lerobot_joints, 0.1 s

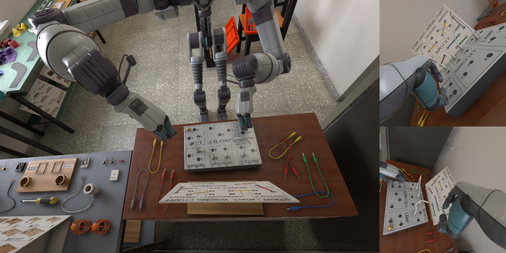R joints 128 54 -94 99 102 -58 -6, 762 -190 313, 1 0 -100, 65 76 1, 8, tips 24 38 133, 26 78 135, 8 54 93. L joints 41 25 -28 133 -1 -87 21, 644 128 83, 34 18 -92, -93 22 -30, 8, tips 24 -38 134, 27 -78 135, 9 -54 93. Torso joints 464. Base. Camera 1030 -27 799, -49 -12 -86, 3 99 -16
{"right_j1.pos": 128.3, "right_j2.pos": 54.1, "right_j3.pos": -94.1, "right_j4.pos": 99.1, "right_j5.pos": 102.1, "right_j6.pos": -58.3, "right_j7.pos": -5.6, "right_grip.pos": 7, "right_thumb_x.pos": 24.2, "right_thumb_y.pos": 37.7, "right_thumb_z.pos": 132.9, "right_index_x.pos": 26.1, "right_index_y.pos": 78.3, "right_index_z.pos": 135.2, "right_middle_x.pos": 8.2, "right_middle_y.pos": 53.9, "right_middle_z.pos": 92.9, "left_j1.pos": 41.1, "left_j2.pos": 25.1, "left_j3.pos": -28.2, "left_j4.pos": 132.7, "left_j5.pos": -1.3, "left_j6.pos": -87.2, "left_j7.pos": 20.7, "left_grip.pos": 7, "left_thumb_x.pos": 24.3, "left_thumb_y.pos": -37.8, "left_thumb_z.pos": 133.5, "left_index_x.pos": 26.7, "left_index_y.pos": -78.0, "left_index_z.pos": 134.8, "left_middle_x.pos": 8.9, "left_middle_y.pos": -54.2, "left_middle_z.pos": 92.6, "t1.pos": 463.7, "forward.pos": 0.0, "left.pos": 0.0, "turn_left.pos": 0.0}

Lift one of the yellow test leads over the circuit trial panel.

{"right_j1.pos": 128.2, "right_j2.pos": 54.1, "right_j3.pos": -94.2, "right_j4.pos": 99.0, "right_j5.pos": 102.1, "right_j6.pos": -58.3, "right_j7.pos": -5.6, "right_grip.pos": 7, "right_thumb_x.pos": 23.9, "right_thumb_y.pos": 37.1, "right_thumb_z.pos": 133.4, "right_index_x.pos": 26.1, "right_index_y.pos": 78.0, "right_index_z.pos": 135.2, "right_middle_x.pos": 8.1, "right_middle_y.pos": 54.0, "right_middle_z.pos": 93.1, "left_j1.pos": 42.3, "left_j2.pos": 23.5, "left_j3.pos": -23.8, "left_j4.pos": 129.5, "left_j5.pos": 0.8, "left_j6.pos": -92.1, "left_j7.pos": 23.3, "left_grip.pos": 7, "left_thumb_x.pos": 23.7, "left_thumb_y.pos": -37.5, "left_thumb_z.pos": 133.3, "left_index_x.pos": 27.2, "left_index_y.pos": -77.7, "left_index_z.pos": 134.8, "left_middle_x.pos": 8.9, "left_middle_y.pos": -54.1, "left_middle_z.pos": 91.9, "t1.pos": 463.9, "forward.pos": 0.0, "left.pos": 0.0, "turn_left.pos": 0.0}
